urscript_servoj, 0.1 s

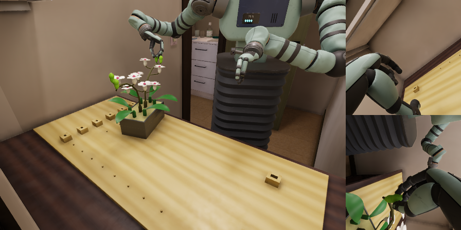R joints -51 36 58 125 152 -109 -78, 126 -444 281, 55 4 -83, 7 99 9, 4, tips 12 31 104, 20 52 105, 5 43 104. L joints 46 12 -69 116 20 -107 105, 381 -99 258, 44 -20 -88, -84 24 -48, 39, tips 13 -4 96, 13 -75 97, 5 -36 62. Torso joints 392. Base. Camera 1007 -193 474, -85 -17 -49, -19 98 -3
servoj([-0.8866, 0.6327, 1.0084, 2.1876, 2.6582, -1.9040, -1.3672]) # right
rq_move(242) # right
set_thumb([0.012, 0.031, 0.104]) # right
set_index([0.020, 0.052, 0.105]) # right
set_middle([0.005, 0.043, 0.104]) # right
servoj([0.7948, 0.2134, -1.1993, 2.0314, 0.3447, -1.8666, 1.8406]) # left
rq_move(132) # left
set_thumb([0.013, -0.004, 0.096]) # left
set_index([0.013, -0.075, 0.097]) # left
set_middle([0.005, -0.036, 0.062]) # left
set_torso([0.392])
set_base([0.000, 0.000, 0.0000])

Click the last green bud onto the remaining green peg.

servoj([-0.8789, 0.6303, 0.9958, 2.1808, 2.6442, -1.9064, -1.3703]) # right
rq_move(255) # right
set_thumb([0.016, 0.051, 0.095]) # right
set_index([0.018, 0.037, 0.099]) # right
set_middle([0.005, 0.038, 0.101]) # right
servoj([0.7965, 0.2112, -1.1983, 2.0286, 0.3461, -1.8669, 1.8398]) # left
set_thumb([0.013, -0.005, 0.096]) # left
set_index([0.013, -0.074, 0.097]) # left
set_base([0.000, 0.000, 0.0002])
